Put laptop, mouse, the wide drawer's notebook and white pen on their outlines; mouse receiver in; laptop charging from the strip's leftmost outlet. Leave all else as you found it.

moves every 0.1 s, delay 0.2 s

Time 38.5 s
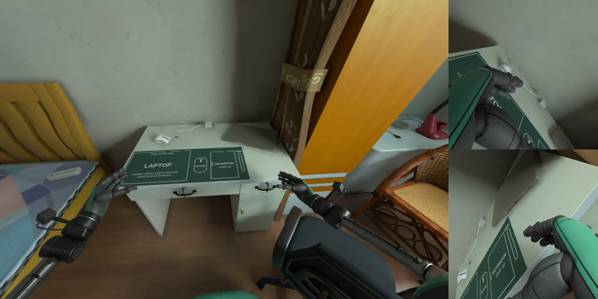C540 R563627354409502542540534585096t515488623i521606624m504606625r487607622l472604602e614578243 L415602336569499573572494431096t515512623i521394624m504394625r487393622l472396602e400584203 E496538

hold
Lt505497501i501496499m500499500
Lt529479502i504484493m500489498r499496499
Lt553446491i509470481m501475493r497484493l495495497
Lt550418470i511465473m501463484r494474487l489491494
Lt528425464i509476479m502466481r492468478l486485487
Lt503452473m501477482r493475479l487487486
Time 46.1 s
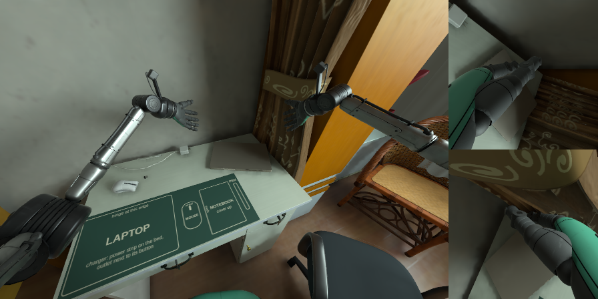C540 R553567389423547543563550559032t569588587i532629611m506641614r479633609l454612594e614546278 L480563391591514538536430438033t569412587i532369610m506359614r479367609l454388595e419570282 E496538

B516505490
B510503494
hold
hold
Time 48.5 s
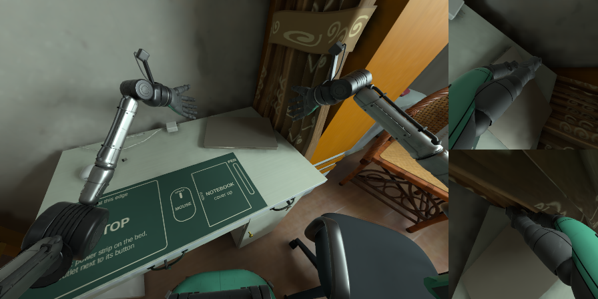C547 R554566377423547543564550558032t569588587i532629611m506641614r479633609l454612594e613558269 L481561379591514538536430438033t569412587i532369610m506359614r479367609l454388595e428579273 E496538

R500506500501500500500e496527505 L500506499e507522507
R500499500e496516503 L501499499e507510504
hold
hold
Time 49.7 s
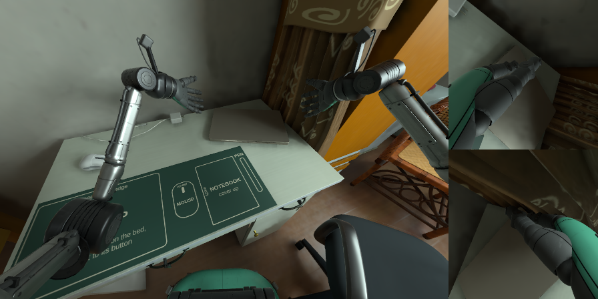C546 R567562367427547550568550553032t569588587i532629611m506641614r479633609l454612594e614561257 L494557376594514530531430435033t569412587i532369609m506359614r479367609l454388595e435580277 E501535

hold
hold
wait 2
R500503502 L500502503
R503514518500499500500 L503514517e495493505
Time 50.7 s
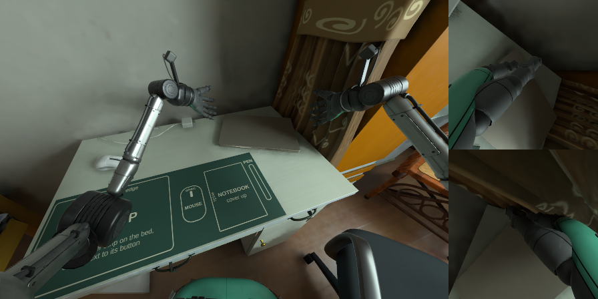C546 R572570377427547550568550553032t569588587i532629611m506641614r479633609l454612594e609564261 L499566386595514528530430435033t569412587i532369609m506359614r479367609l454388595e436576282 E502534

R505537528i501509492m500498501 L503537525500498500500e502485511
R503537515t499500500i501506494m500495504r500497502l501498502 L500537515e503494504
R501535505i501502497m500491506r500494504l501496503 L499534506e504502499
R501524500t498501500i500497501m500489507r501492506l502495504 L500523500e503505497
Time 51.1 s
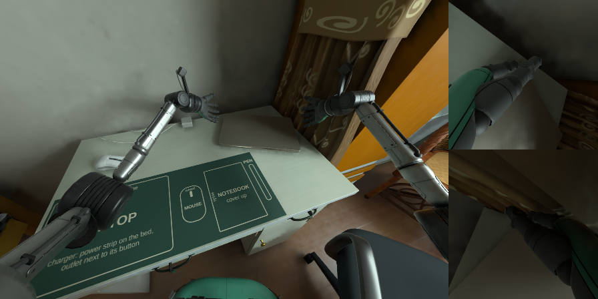C546 R573585389426546548567551554033t569588586i532634607m506639615r479632609l454612595e601566268 L501580398595513530530430435033t569412587i532369609m506359614r479367609l454388595e437570286 E502534

R500509500t500499500i500502497m500505496r500503498l499502498
hold
Rt501499500 L500500499500500500500
Ri501504496
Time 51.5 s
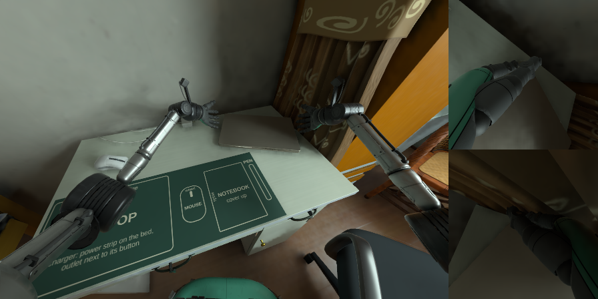C546 R574591390426547549568550554031t568588586i532630610m506638616r479631611l454611595e600568268 L501586398594514530531430435033t569412587i532369609m506359614r479367609l454388595e438571286 E502534

hold
L500500500
hold
R499498500
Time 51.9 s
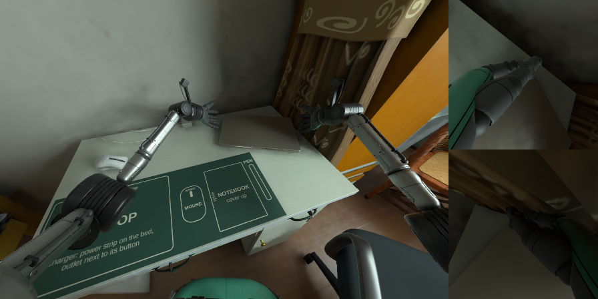C546 R574591390426547549568550554034t569587586i532631609m506641614r479633609l454612594e600568268 L501586398594514530531430435033t569412587i532368609m506359614r479367609l454388595e438571286 E502534

hold
R500499500
hold
hold
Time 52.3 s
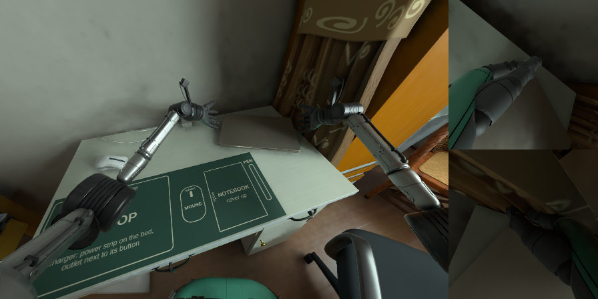C546 R573591390426547549568550554034t568587586i532631609m506641614r479633609l454612594e600568268 L501586398594514530531430435034t569412587i532368609m506359614r479367609l454388595e438571286 E502534

hold
hold
hold
hold
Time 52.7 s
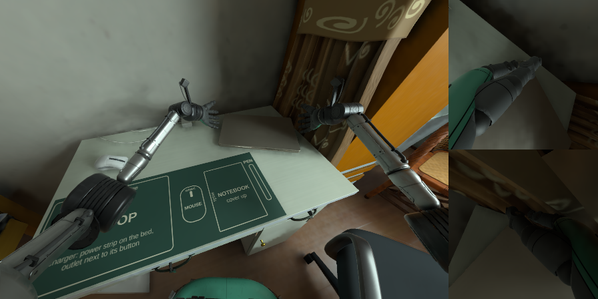C546 R574591390426547549568550554034t568587586i532631609m506641614r479633609l454612594e600568268 L501586398594514530531430435034t569412587i532368609m506359614r479367609l454388595e438571286 E502534

hold
R497507500 L503506499
R494513500 L506511498
R495512500 L505509498
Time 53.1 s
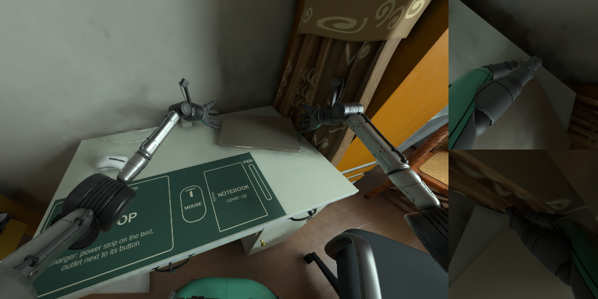C546 R573592390426547549568550554034t569587586i532631609m506641614r479633609l454612594e600568268 L501587398594513530531430435034t569412587i532368609m506359614r479367609l454388595e438571286 E502534

hold
L500499500
hold
hold
R500500500 L500500500
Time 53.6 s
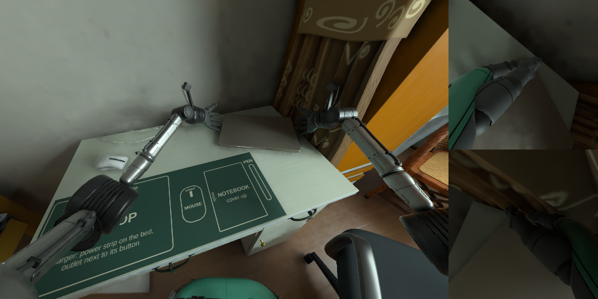C546 R572595390426547549568550554034t568587586i532631609m506641614r479633609l454612594e599569268 L502590398594514530531430435034t569412587i532368609m506359614r479367609l454388595e439572285 E502534

R500502500 L500502499
R500504500 L500504499
R500506500 L500506500
R500506500 L500506500l500500499
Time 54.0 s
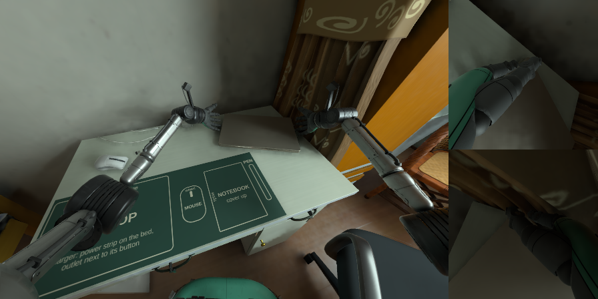C546 R572595390426547549568550554034t568587586i532631609m506641614r479633609l454612594e599569268 L502590398594514530531430435034t569412587i532368609m506359614r479367609l454388595e439572285 E502534

R500500500 L500499500
R500499501l499500500 Lr499499500l498499498
L500499501
Rl499500500
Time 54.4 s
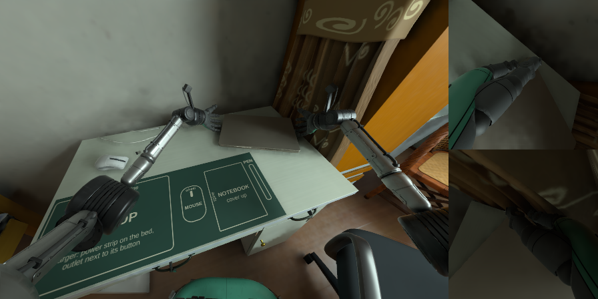C546 R572596390427547549568550554034t568587586i532631609m506641614r479633609l454612595e599569268 L502590398594514530531430435034t569412587i532368609m506359614r479368609l454389595e439572285 E502534

hold
hold
Ll500499500
R499500500 L501500500
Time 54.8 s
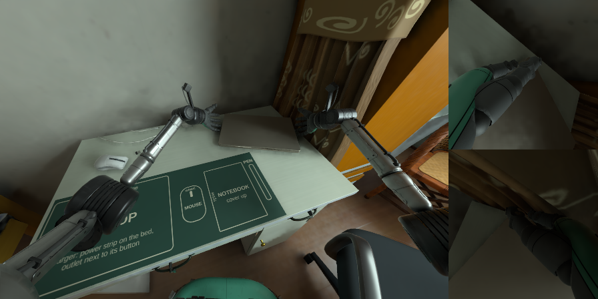C546 R572596390426547549568550554034t568587586i532631609m506641614r479633609l454612595e598569268 L502590398594514530531430435034t569412587i532368608m506359614r479367609l454388595e439572285 E502534

R496500501 L503500500r500500499
R493499501 L506501500
R492499501 L508501499
R493499501 L508501499
R493499501 L508501499l498500499
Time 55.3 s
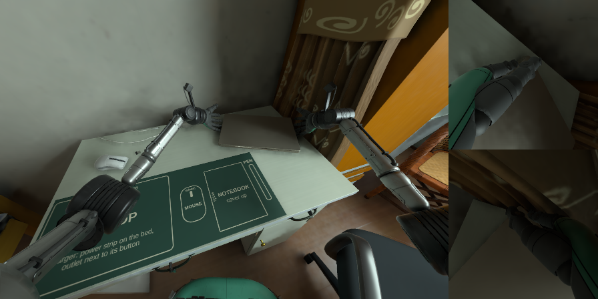C546 R570596390426547549568550554034t568587586i532631609m506641614r479633609l453612595e598570268 L504590398594514530531430435034t569412587i532367608m506359614r479367608l455388595e440572285 E502534

R493499501 L509501499r500500501
R491499501 L510502498r500501502
R490499501m499500501r500497502l501498501 L511502498l498502501
R489499502r500495504l501497503 L513503498r499504503l498503502
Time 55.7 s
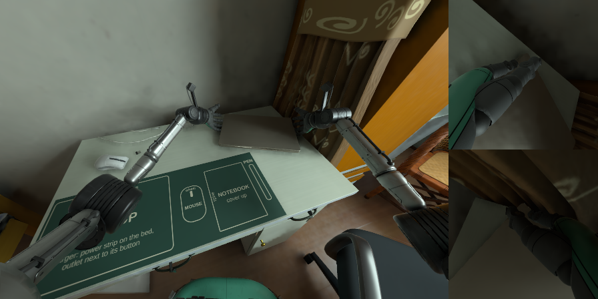C546 R568595391427547549568550553034t568587586i532631609m506641613r478636606l453614592e597570269 L506590398594515531533431435034t569412587i532367608m506359614r480364607l455385592e441572286 E502534

R488499502r501493505l502495504 L515503498500501497500r499505504l497505503
R487499502r501491507l502493506 L516503498r498507505l497506504
R485499502m500498501r502490508l503492507 L517504497m500501501r498508506l497507505
R484498503m500497502r502488510l503490508 L518504497r498509507l497508506
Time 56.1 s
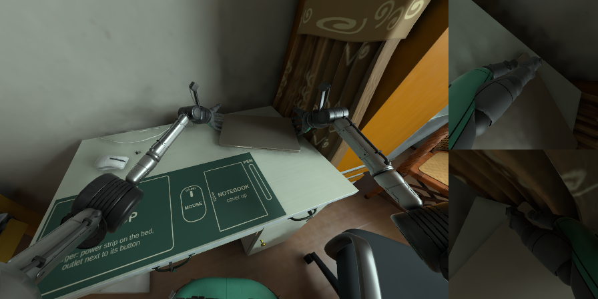C546 R567595391428549550570549553035t568587586i532631609m506643612r478639603l452617590e596570270 L507590398593519532536432435034t569412587i532367608m506358613r480362605l454384591e442572286 E502534

R483498503m500496503r503486511l503489509 L519504497m499501501r498510508l497510507
R482498503r503485512l504487510 L519504496r498512509l497511508
R481498503m500495504r503483513l504486511 L519504496r498513510l497513509
Rm500494505r504481514l504484512 L519504496r498514511l497514510
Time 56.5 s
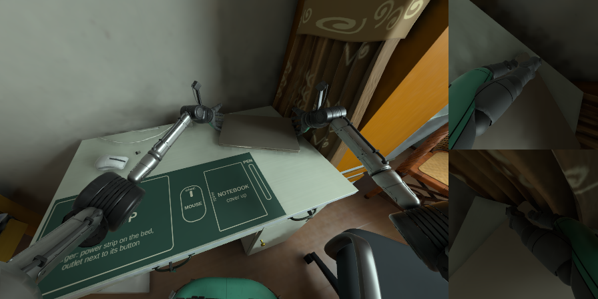C546 R566596391429550550571548552035t568587586i532631609m505644611r477640602l452618589e596570270 L508591398592521532538434435034t569412587i532367608m506359614r479362604l454383590e443571287 E502534

Rm500493505r504480515l505483513 Lr498515511l497515510
R482497503r504478516l505482513 Lr498516512l497516511
Rm501493505r504477516l506481514 Lm498500500r498517512l497517511
Rm501493505r505477516l506481513 Lr499518512l497518511
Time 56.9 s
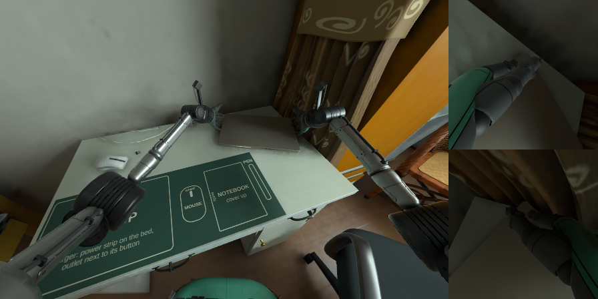C546 R566596391430551550572547552035t568587586i532631609m505643612r477638604l452616590e596570270 L508591398592523533539434435034t569412587i532367608m506359614r479363605l454384591e443571287 E502534

Rr505476516l506480513 Lr499518512l497518511
Rm500494505r505475516l506480513 Lr499518512l497518511
R478494502m500494505r505475516l506479513 L520500494m499499499r499518511l497518511
R477492501r505474516 L519498492r499518511l497519510
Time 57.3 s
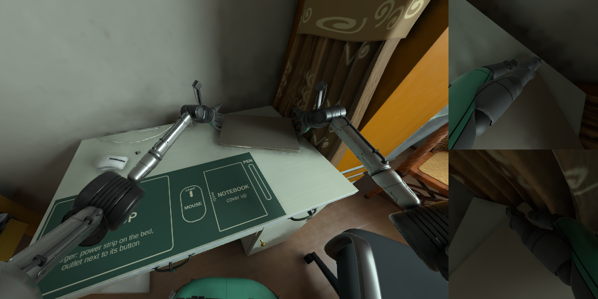C546 R567596391431552550572546552034t568587586i532631609m506641614r478636606l453614592e596570270 L508591398592523533540435435034t569412587i532367608m505360614r479365607l454386593e443571287 E502534

R475488499l506479513 L518493490r499519511l497519510
R473484497r505474516l507479513 L517488488m501500500
R472479494m500496503r505473515l507479513 L516482486l497519510
R472476493r505473515l507479512 L516476485r502520513l500520511
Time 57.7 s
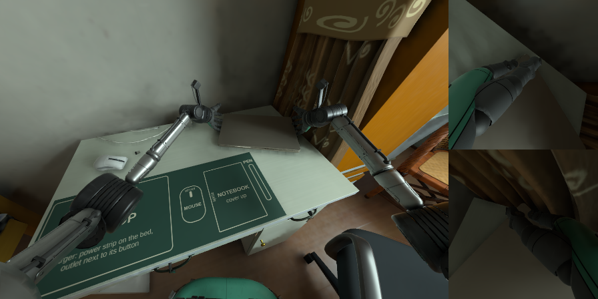C546 R566594389431552550572546551033t568587586i532631609m506639616r478635607l453613593e597570268 L506590396592523532539435435034t569412587i532367608m505359614r476365607l451386592e441572285 E502534

R471475491m499498501l507479512 L515470485r504521514l502521512e495504496
R470476490m499500500r505474514l507479512 L515469485r505522515l505521513e493503496
R468479486m499501499 L512472481r506524516l506522514e491506493
R465480482m499501499l506479511 L509474475500501488500r507525516l507523515e489511488
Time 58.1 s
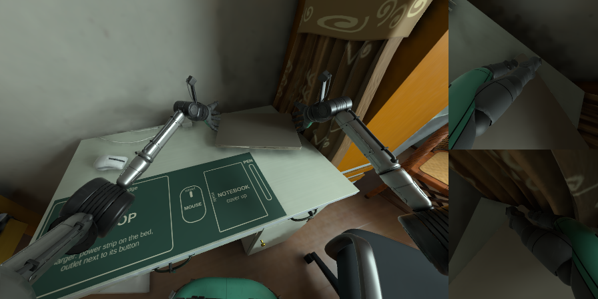C546 R563586385431552550572546551032t568587586i532631609m506637617r479633609l454612594e599569267 L503584392592523532539434436034t569412587i532367608m506359614r473364605l447386591e435573283 E502534

R459483477501496508500m499502498 L504477468r507526516l507524515
R455487471502495509500m499503498 L499481461501501488500r508526516l506525515
R452492466502495509500m499503497 L497486458501501488500r508527516l506525515
R452494465501495509500m499503498r504473514l506478512 L497488457500500488500r508527516l507525514
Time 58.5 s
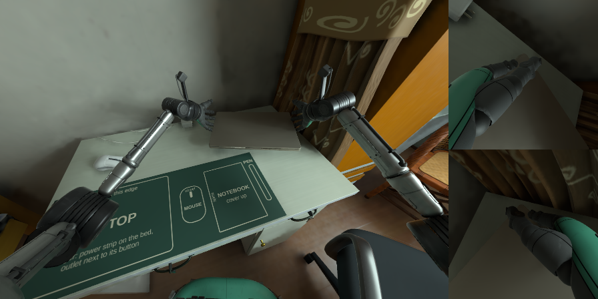C546 R556581377431553549572546552033t568587586i532631609m506639616r479634608l454612594e601570263 L496579382591523534540434436034t569412587i532367608m506359614r475364606l449386592e425577277 E502534

R452495465501495509500e500510489 L497488458r508528516l507525514
R452495465501495509500m498502498e499509490 L497489457501501488500l507526514
R451495465501495509500e497510491 L495490457501501487500r507529516
R451494464501495509500 L495490457501501487500r506529516l506526514
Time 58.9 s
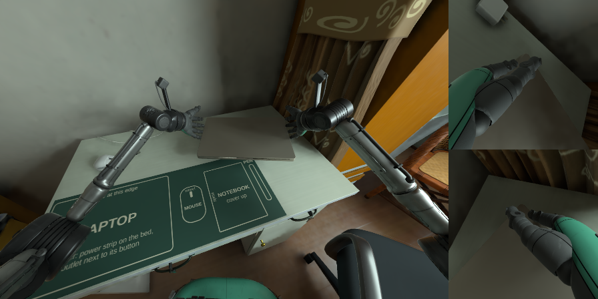C546 R545581363430553547571546554034t568587586i532631609m506641613r479634608l453613594e604573258 L486578367590524537543435438034t569412587i532367608m506359614r479365607l453386593e413581264 E502534

R454494467501495509500m499501500r505472515l507477512 L498490462
R458495471 L502491467501502487500r505529516e486504472
R463496477501496510500l508477512 L507491474500502487500e491503478
R467497482m500499501r505471515 L511492479500502487500r504529516e496505483
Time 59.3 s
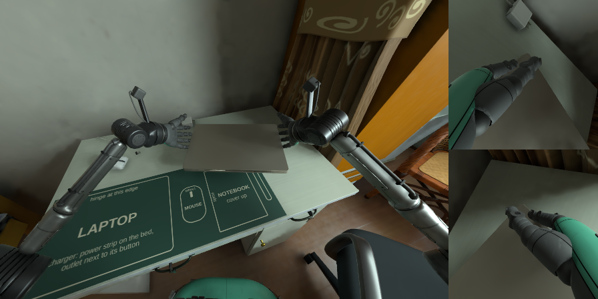C546 R536580351429553546570545556035t568587586i532631609m505643612r479634608l453613594e605575255 L476577353589524539544435438034t569412587i532367608m506359614r480366608l454386593e402581252 E502534

R472496489501496510500m500498502 L516491486e502507489
Ll504526513
Rl507476513 Lm499500501
Rm500497502r505470516 Lr503530516
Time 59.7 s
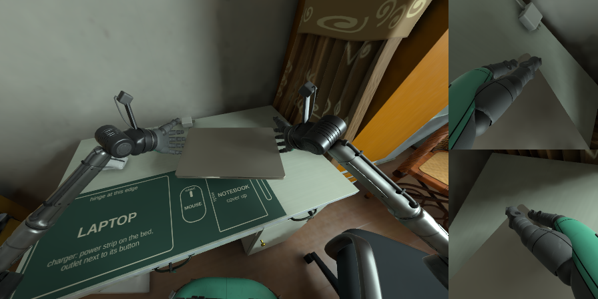C546 R532580346428553545569545557035t568587586i532631609m505643613r479634608l454613594e605576254 L473577348589524539545434439034t569412587i532367608m506359613r480365608l454386593e398580247 E502534

R478496497 Lm499501501
Rl508475513
Rr505469516 Lr503531516l504526513 B497503503
Rm499500500 B492509509
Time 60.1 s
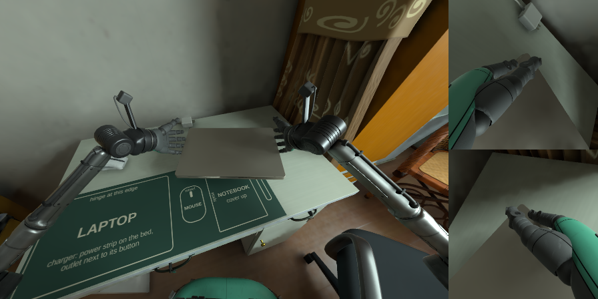C546 R532580346428553545569545557033t568587586i532631609m506640615r479634608l454613593e604575254 L473577348589524539545434439034t569412587i532367608m506358614r479365608l454387593e398580247 E502534

Lm499501500l504526513 B485516516
Rr506468516 L519491493 B478522522
B472528528
Lr504531516 B468533534
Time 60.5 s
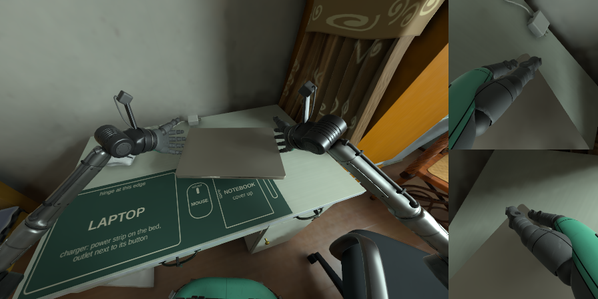C546 R532580346428553545569545557033t568587586i532632609m506640615r479634608l454613593e604575253 L473577348589524539545435439034t569412587i532367608m505359614r479366608l453387593e397579246 E502534

Rm498501499r505468516l507475513 B464537538
B461539540
B460540541
Lm501500500 B460540542
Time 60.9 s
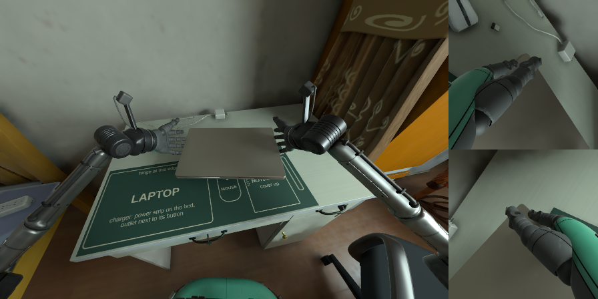C546 R532580346428553545569545556034t568587586i532632609m506640614r479634608l453613593e604575253 L473577348589524539545435439034t569412587i532367608m505359614r479366608l453387593e397580246 E502534

R479495496501497510500 B460540541
R479496497m499501499 Lr504532516 B462538539
B466534535
Rm499502499 Ll505525513 B471530531
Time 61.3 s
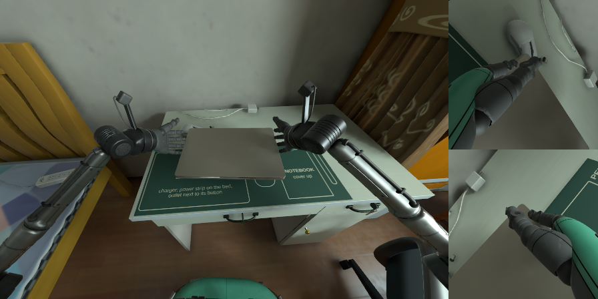C546 R532580346428553545569545557034t568587586i532632609m506640614r478634608l453613593e605575254 L473577348589524539545435439034t569412587i532367608m506359614r479366608l453387593e398580247 E502534

B476525525
B482519519
B489511512
Rm499500500 B495505505
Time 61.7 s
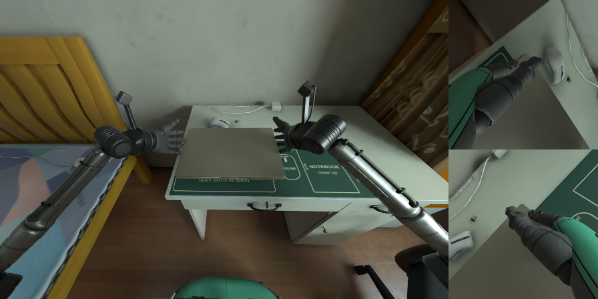C546 R532579346428553545569545557035t568587586i532632609m506642613r479634608l453613593e605575254 L473577348589524539545435439034t569412587i532367608m506359614r479366608l453387593e398580247 E502534

Rl508475513
Rm499499500 Ll506525513
hold
Rm499499501r506468516 Lr504532516
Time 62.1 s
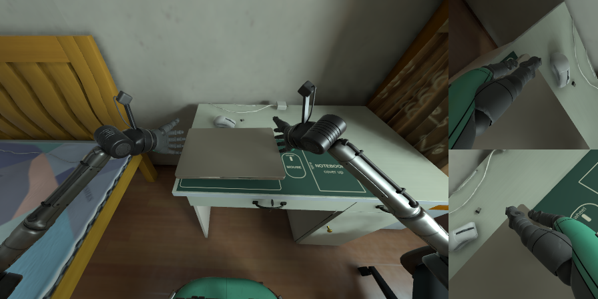C546 R532580346428553545569545557034t568587586i532632609m506642613r479634608l453613593e604575254 L472577348589524539545435439034t569412587i532367608m506359614r479366608l453387593e397580247 E502534

Lr504532516
Rm499499501 Ll505525513
hold
hold
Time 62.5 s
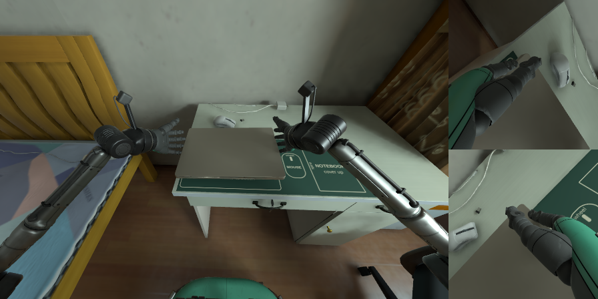C546 R532580346428553545569545557034t568587586i532632609m506642613r479634608l454613594e604575254 L472577348589524539545434439034t569412587i532367608m506359614r479366608l454387593e397580247 E502534

Rm499498501
E489501
Lr503532516 E467503
Rm499499501 E445505
E439506
E454504
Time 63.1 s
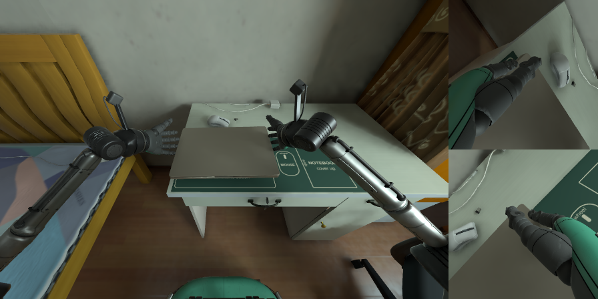C547 R521579349424553538563545563034t568587586i532632609m506641614r479634608l454613594e601575264 L461577345584524548551434444034t569412587i532367608m506359614r479366608l454387593e396579237 E496535

Ll504525513
Rm499500501 Lr503532516
hold
hold
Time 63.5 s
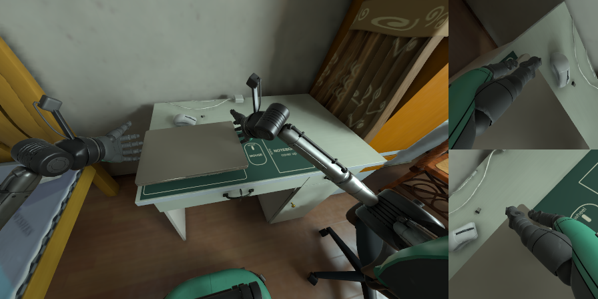C547 R502579351419553526553545572034t568587586i532632609m506641614r479634608l454613593e595575279 L444577338576524560559434452034t569412587i532367608m506359614r479366608l453387593e396579221 E487536

Rm499500500
L523492502
Rm499500499
R480498492 L523494502
R480502492 L523497503l505524513
R481507493 L524502503
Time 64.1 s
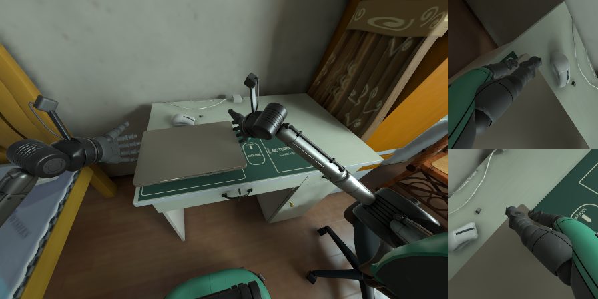C547 R502579351419553525552545572034t568587586i532632609m506641614r479634608l454613594e595575279 L443577337576524560559434452034t569412587i532367608m506359614r479366608l453387593e396579220 E487536

R481511494 L524507504
R481514494l507475513 L524511504
R481516494 L524513504
R481515494 L524511504
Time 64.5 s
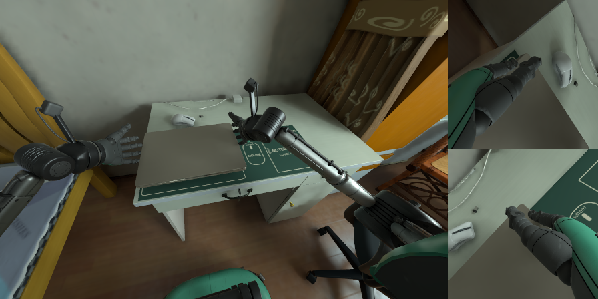C547 R502584351419553525552545572034t568587586i532632609m506641614r479634608l454613594e595576277 L443581338576524560559434452034t569412587i532367608m506359614r479366608l453387594e398581219 E487536

R481511494 L524507504
R480506493 L524502504
R480501492 Ll506524513
hold
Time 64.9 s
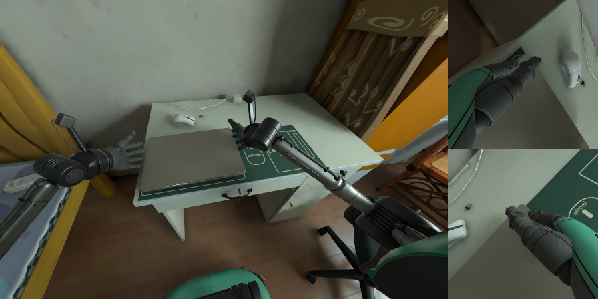C547 R502591352419553525552545572034t568587586i532632609m506641614r479634608l453613594e596578275 L444588339576524560558434452034t569412587i532367608m506359614r479366608l453387594e399583218 E487536

Rm499501500r505468516
hold
R479496492 L523493502l505525513
R479499492m499500500 L523495502
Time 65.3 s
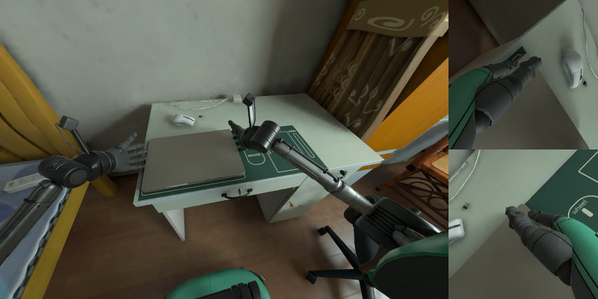C547 R503592352419553525552545572034t568587586i532632609m506642614r478634608l453613594e596578274 L444589339576524560559434452034t569412587i532367608m506359614r479366608l454387594e400583218 E487536

R479501492 L523497502
R479502492 L523498502
R479501492 L524499501504502488500
R500499499500500500500 L500499499500500500500
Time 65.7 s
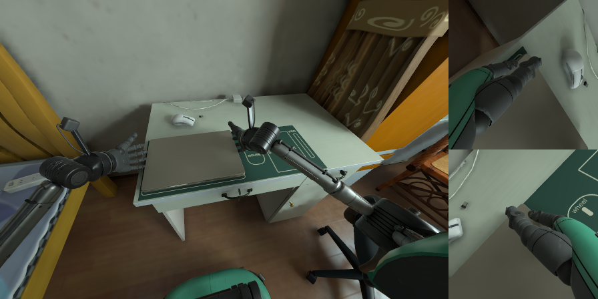C547 R502594352419553525552545572034t568587586i532632609m506642614r478634608l453613594e595579274 L444590339576524560559435452034t569412587i532367608m506359614r480367609l455388594e400583218 E487536

Rm499499500 Lr501530515l502524511
Rr505475511 Lr500523510l502517507
Rm501500500r502488505l502496502 Lr501514506l501507503
Rr501491504l500498501 Lr500510505l501504502
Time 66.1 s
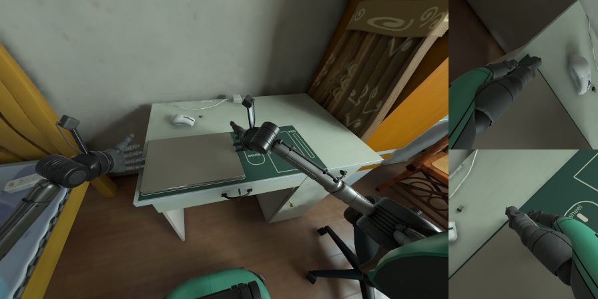C547 R505594353422557527555542572034t568587586i532632609m505641614r482618618l458598603e596578275 L441591339574530561563438454034t569412587i532367608m506359614r480381618l456402603e399582219 E487536

Rr501494503l499501500 Lr500507504l500501501
Rr500495502l498502499 Lr500506503l500499500
Rr500497502l498503498 Lr500504502l500498499
Rr499497501l497503497 Lr500503501l500497498
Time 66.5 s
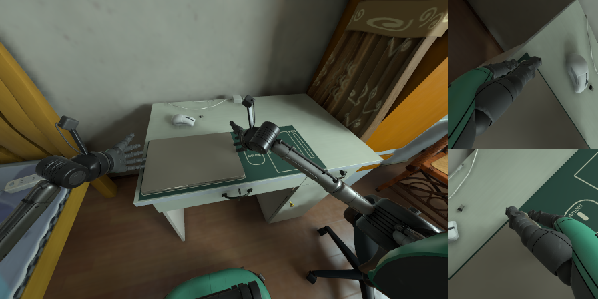C547 R504593353421556526555543572034t568587586i532632609m506641614r482623616l458603601e596578275 L442591339574528561562437453034t569412587i532367608m506359614r479377616l456398601e399582219 E487536

Rr499498501l497503497 Lr500502501l500497498
Rr499498501l496503497 Lr500502501l499497498
Rr499499501l496504497 Lr500501501l499497497
Rr498499500l495504497 Lr499501500l499497497
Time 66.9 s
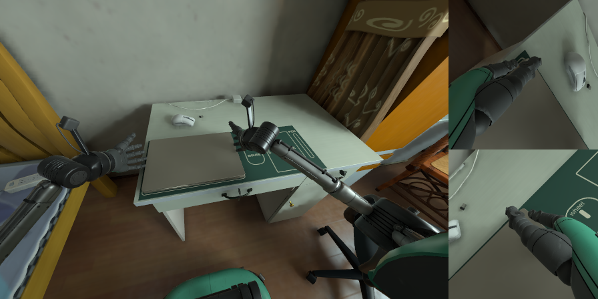C547 R503593353421555526554543572034t568587586i532632609m506641614r481627613l457607598e595579275 L443590339575527561561436453034t569412587i532367608m506359614r480373613l456393598e399583219 E487536

Rr498499500l495504497 Lr499500500l499497497
Rr498499500l495503497 Lr498500500l499497498
R501503500r498500500l495503496 L501500500r498500500
R508503502 L494499499r498500500
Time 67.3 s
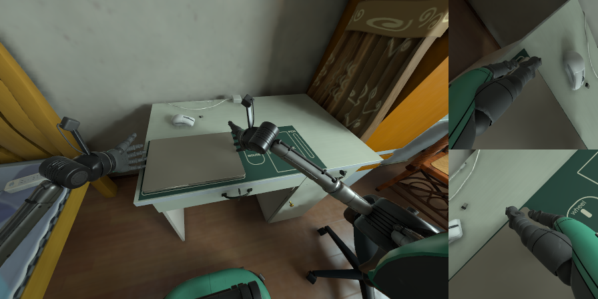C547 R503593353420554526553544572034t568587586i532632609m506641614r480630611l455610596e595579275 L443590340575525561560436452034t569412587i532367608m506359614r480370611l454389595e400583219 E487536

R515502503r498500500l495503496 L487498498
R519498504r498502499 L483494497r500499499
R517487504r499503498l501500501 L484488496r501498498
R512473502r501503498l503499502 L488474497
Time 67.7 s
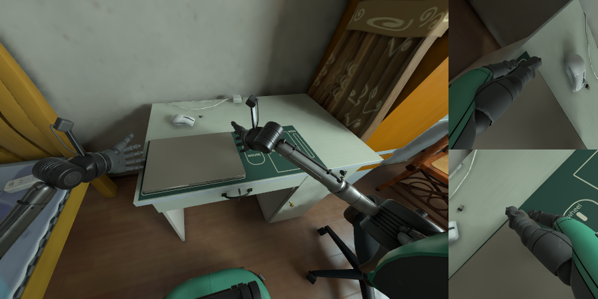C547 R508592354419554525553545572034t568587586i532632609m506641614r478631611l450613592e599577273 L438589338576524560559435452034t569412587i532367608m506359614r478369610l454388594e397581216 E487536

R505462502e504487511 L491462498r501498499
R497463502500498497500l502499501 L488457498
R491473504500496493500 L481461496
R482488505500493488500 L468467493
